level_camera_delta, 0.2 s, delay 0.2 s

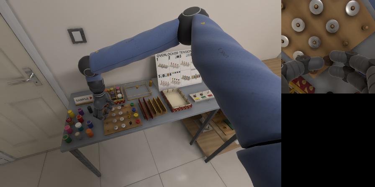R -223 614 451, -1 100 0, -46 0 -89, 8, tips 0 -19 160, 15 12 161, -15 12 161. Base. Head 4 43. Camera 658, 0 69 72, 100 0 0

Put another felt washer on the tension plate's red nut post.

R573468521500500500492t500505498i500497498m500498498 B500500500 E500500
